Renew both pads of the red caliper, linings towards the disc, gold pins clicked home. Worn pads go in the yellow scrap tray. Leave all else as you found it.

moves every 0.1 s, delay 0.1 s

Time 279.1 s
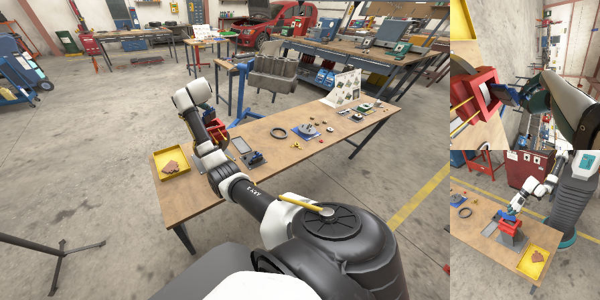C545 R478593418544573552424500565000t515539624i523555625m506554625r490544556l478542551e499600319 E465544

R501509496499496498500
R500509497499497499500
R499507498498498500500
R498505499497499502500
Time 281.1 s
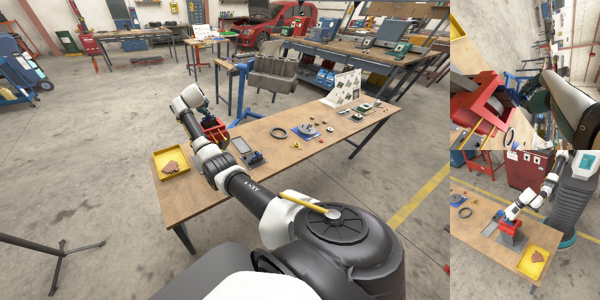C545 R476606424548582531447499585000t515539624i523555625m506554625r490544556l478542551e495594321 E465544

hold
hold
R500499498
R500501498
R500506498499500499500
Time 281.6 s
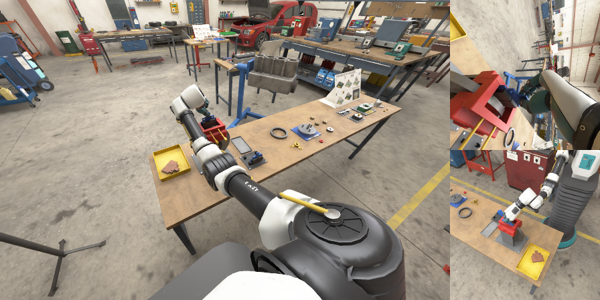C545 R476607424548582531447499585000t515539624i523555625m506554625r490544556l478542551e495594321 E465544

R500509498498500499500
R499510498498500499500
R499510498498500499500
R499507498
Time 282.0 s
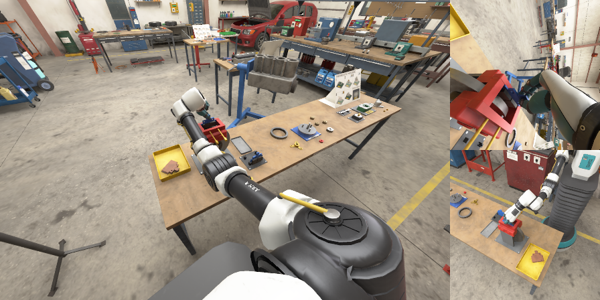C545 R477611424549582530447501585000t515539624i523555625m506554625r490544556l478542551e496595321 E465544

R499504497499500499500
R499500497
hold
hold
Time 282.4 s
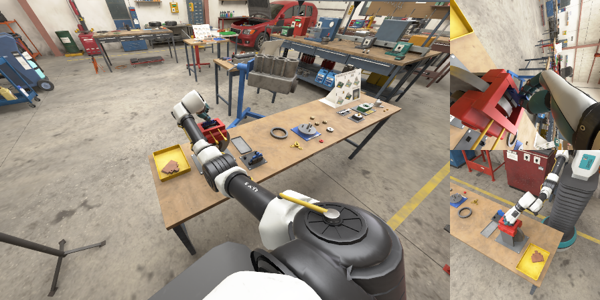C545 R477614424550582528447503585000t515539624i523555625m506554625r490544556l478542551e495595321 E465544

R499498498t499511496i500496498m500495497
Rt500504499i500499500m500498499
Rt500499500i500501500m500501500
Rt500497500i500503500m500503500
Rt500495500i500506500m500505500
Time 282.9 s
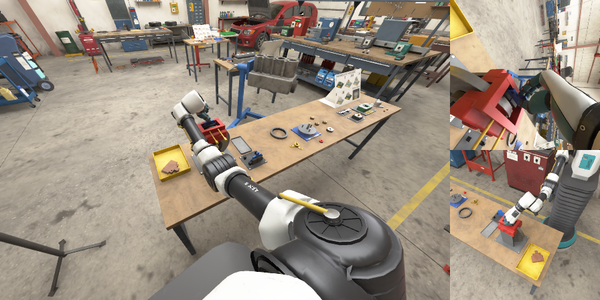C545 R476614424550582528447503585003t515537625i523555625m506555625r490544556l478542551e495595321 E465544

Rt500490499i500511500m500510500r500498503l501498503
Rt500492500i500508500r500499503l500499503
Rt500495500r500499505l501498505
Ri500502500r500499503l500499503
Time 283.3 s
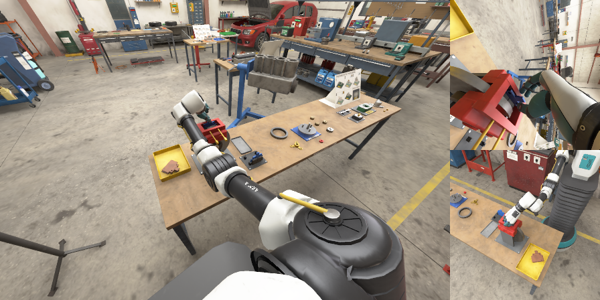C545 R476614424550582528447503585021t515528624i523565625m506564625r490542559l478541554e495595321 E465544

Rr500497504
Ri500500501r500498504l500500502
Ri500499500r500499504
Ri500499500r500500502
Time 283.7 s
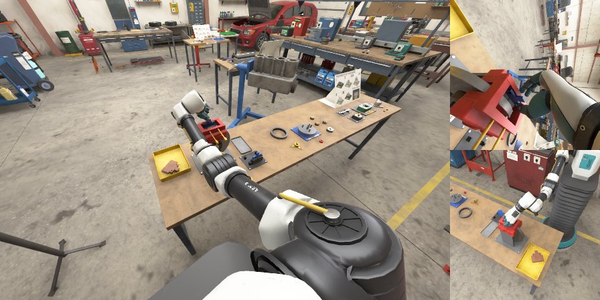C545 R476614424550582528447503585023t515528624i523566626m506565625r490540564l478540557e495595321 E465544

R499495498r500500502l500500502
R498492498
R496485497
R496479496l501499501
R496473495
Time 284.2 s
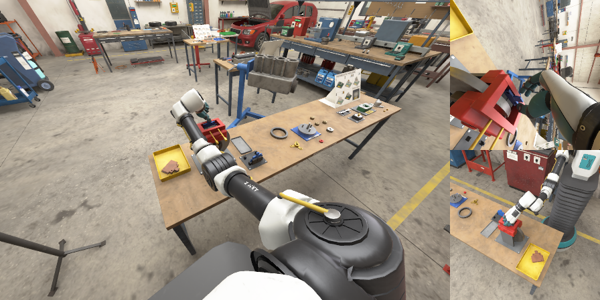C545 R476612424550582528447503585022t515528624i523565625m506565625r490540566l478540559e495594321 E465544

R496470496
R497472497
R498479498
R500488498
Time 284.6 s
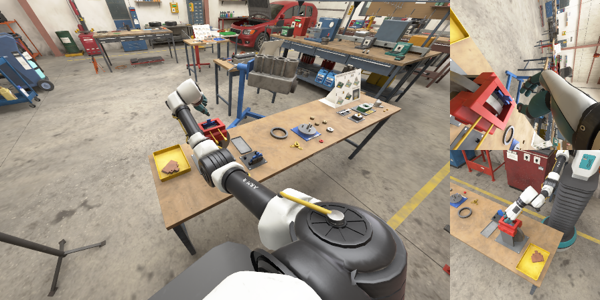C545 R474603423550582528447503585022t515528624i523565625m506565625r490540566l479539560e493590322 E465544

R500494498
hold
hold
B500499501
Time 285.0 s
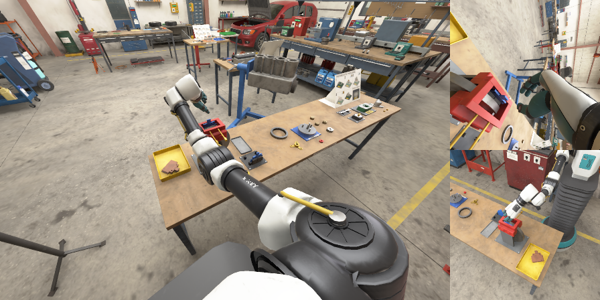C545 R474599423550582528447503585022t515528624i523565625m506565625r490540566l479539560e492588323 E465544

B498496504
B496491507
B494486511
B492482515
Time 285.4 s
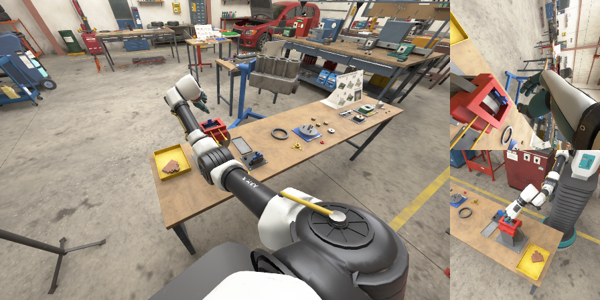C545 R475599423551582528447503585022t515528624i523565625m506565625r490540566l479539560e493588323 E465544

B490478519
B489474522
B487470525
B485466528
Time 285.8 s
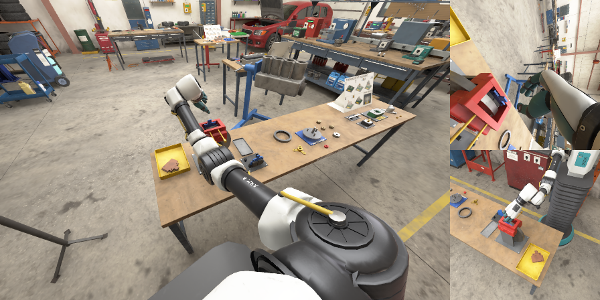C545 R475599423550582528447503585022t515528624i523565625m506565625r490540566l479539560e493588323 E465544

B484462531
B483459534
B482457536
B482456537
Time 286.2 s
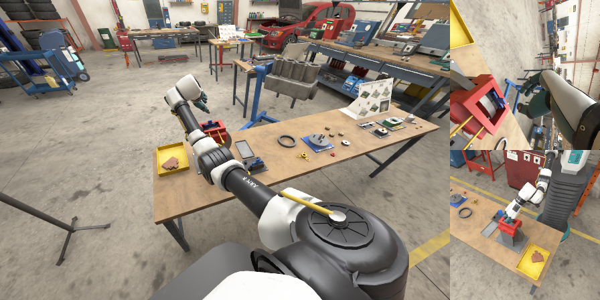C545 R475599423550582528447503585022t515528624i523565625m506565625r490540566l479539560e492588323 E465544

B482455538
B481453539
B480453539
B481453539
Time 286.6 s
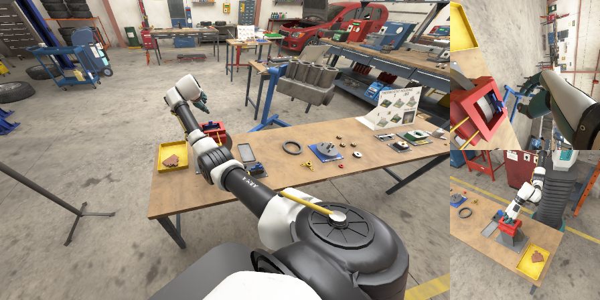C545 R474599423550582528447503585022t515528624i523565625m506565625r490540566l479539560e491588323 E465544

B481454538
B481454538
B482457536
B483458535
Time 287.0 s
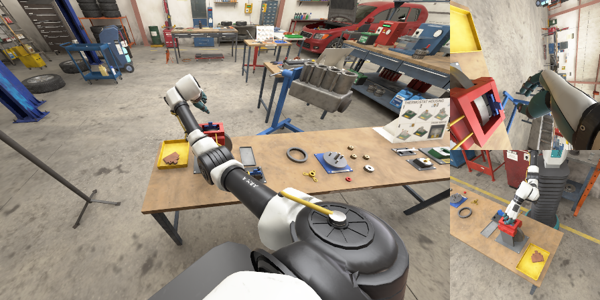C545 R474599423550582528447503585022t515528624i523565625m506565625r490540566l479539560e491588323 E465544

B483460533
B485464530
B486467528
B487471525
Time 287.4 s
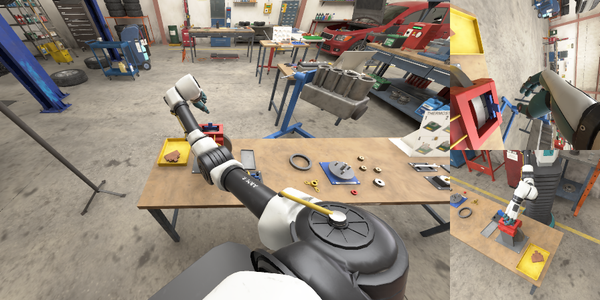C545 R474599423550582528447503585022t515528624i523565625m506565625r490540566l479539560e490588323 E465544

B489475521
B491479518
B493483514
B494487511
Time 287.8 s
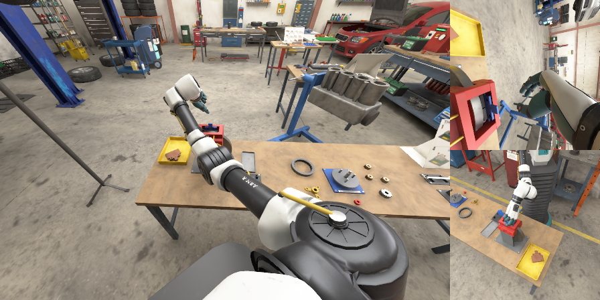C545 R474599423550582528447503585022t515528624i523565625m506565625r490540566l479539560e491588323 E465544

B496492507
hold
hold
hold
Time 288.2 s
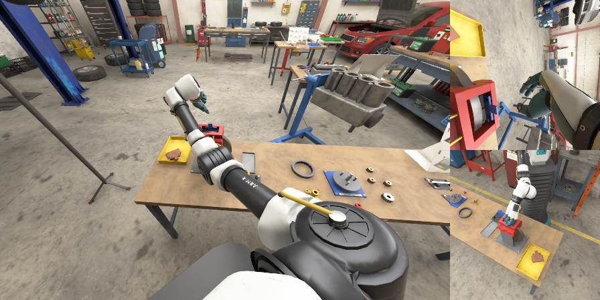C545 R474599423550582528447503585022t515528624i523565625m506565625r490540566l479539560e491588323 E465544

hold
hold
hold
hold
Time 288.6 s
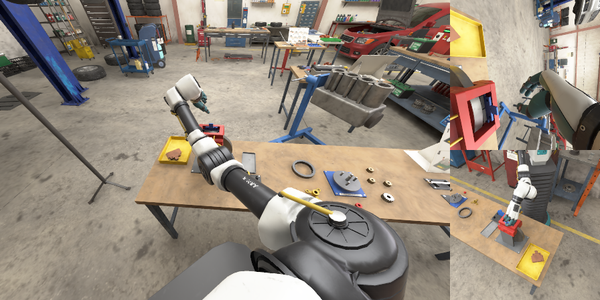C545 R474599423550582528447503585022t515528624i523565625m506565625r490540566l479539560e493588323 E465544

hold
hold
R504499497498497499500
R510500495496492499500
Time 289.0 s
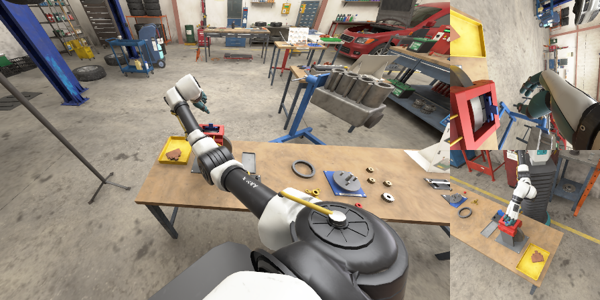C545 R474599423550582528447503585022t515528624i523565625m506565625r490540566l479539560e492588323 E465544

R520501492493485498500
R526503490490479498500
R531503489490475497500
R533504487491472497500
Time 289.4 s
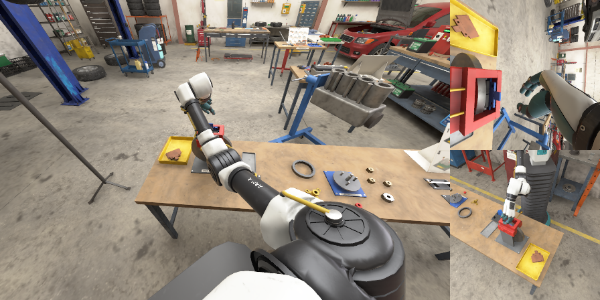C545 R482601420546583530430513571022t515528624i523565625m506565625r490540566l479539560e499592324 E465544

R534505486492470497500
R534505484493470497500
R534506482494470497500
R533508479494470497500
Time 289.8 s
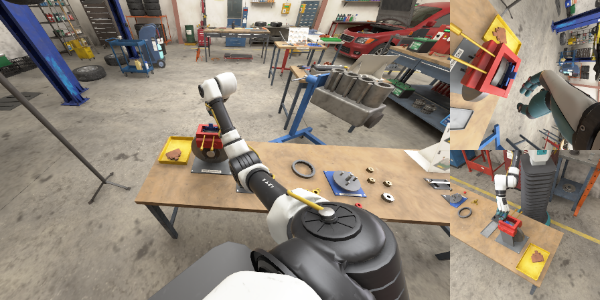C545 R493603416538585538411521541022t515528624i523565625m506565625r490540566l479539560e516598327 E465544

R532510477493470497500
R530512475493470497500
R528515474492470497500
R525518473492470497500
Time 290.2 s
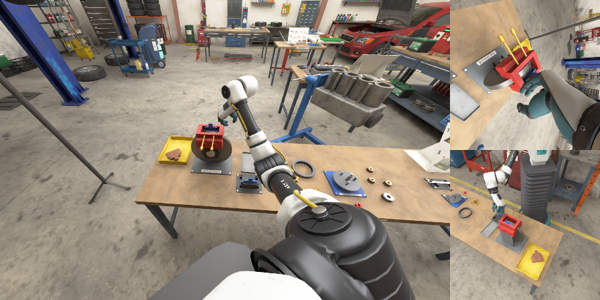C545 R505608408525586544404528500022t515528624i523565625m506565625r490540566l479539560e537600327 E465544

R522522472491470498500
R519525472491470500500
R517528473491470502500
R516530474492470504500
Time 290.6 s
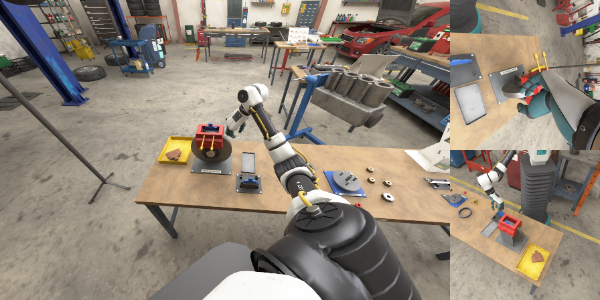C545 R514618396507591541416528454022t515528624i523565625m506565625r490540566l479539560e553599324 E465544

R516533473493471506500
R516535473494471507500
R517536471495471509500
R518536470496471511500
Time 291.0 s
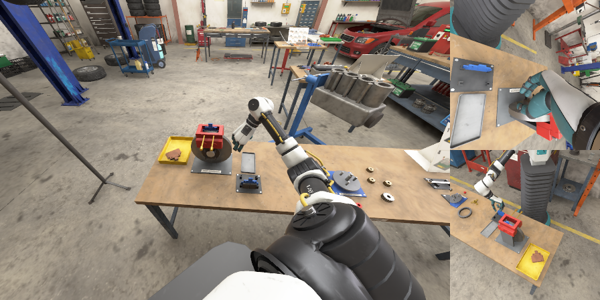C545 R519632386485594532439517422022t515528624i523565625m506565625r490540566l479539560e564599320 E465544

R521534467497472513500
R523532465498473514500
R525529464499475515500
R524524466499477514500
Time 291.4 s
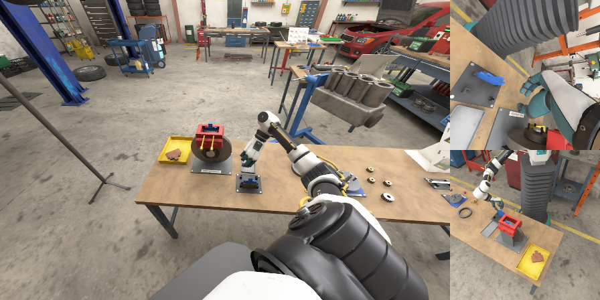C545 R527646373459589518471506405022t515528624i523565625m506565625r490540566l479539560e574598314 E465544

R519516473500483511500
R512510481500489508500
R506504490500494504500
R502501495
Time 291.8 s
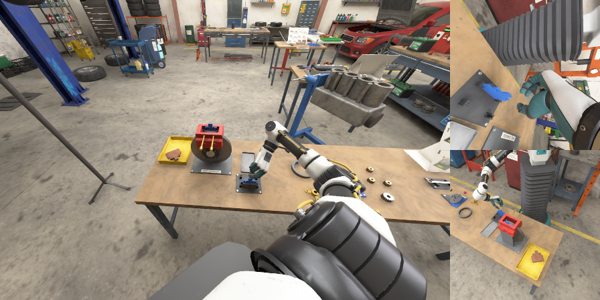C545 R533652363444582508490503401022t515528624i523565625m506565625r490540566l479539560e581596310 E465544

hold
R499499499500500500500
hold
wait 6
R499502499
